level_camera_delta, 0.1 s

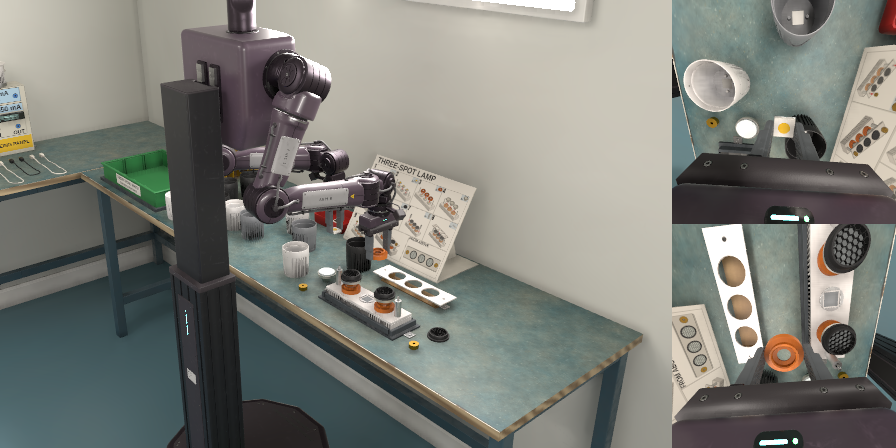R 119 887 1855, 0 100 0, -76 0 -65, 53. L -2 887 2030, 0 100 0, 76 0 66, 29. Base. Camera 1018, 0 40 92, 100 0 0

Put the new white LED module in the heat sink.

R501500500500500500491 L501500500500500500490 B478449500
